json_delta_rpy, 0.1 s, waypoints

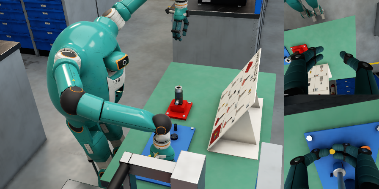R 500 -443 907, 0 -2 -100, -99 10 0, 6, tips 0 -13 129, 12 10 130, -12 10 130. L 394 232 1156, 0 -1 -100, 25 97 -1, 42, tips 0 30 146, 12 -29 147, -12 -30 147. Base. Camera 787 -1260 1849, -32 76 -56, 94 34 -7

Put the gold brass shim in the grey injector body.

{"right": {"position": {"x": -1.7, "y": 16.1, "z": 55.9}, "rotation": {"roll": 0.1, "pitch": 0.2, "yaw": 0.7}, "grip": 0.02, "thumb": {"thumb_x": 0.0, "thumb_y": 1.7, "thumb_z": -0.8}, "index": {"index_x": 0.0, "index_y": -1.0, "index_z": 0.1}, "middle": {"middle_x": 0.0, "middle_y": -1.1, "middle_z": 0.1}}, "left": {"position": {"x": -0.2, "y": -0.5, "z": -0.5}, "thumb": {"thumb_x": 0.0, "thumb_y": 0.0, "thumb_z": 0.1}, "index": {"index_x": 0.0, "index_y": 0.2, "index_z": 0.0}, "middle": {"middle_x": 0.0, "middle_y": -0.4, "middle_z": -0.1}}, "base": {"forward": 0.2, "left": 0.2, "turn_left": 0.0}}
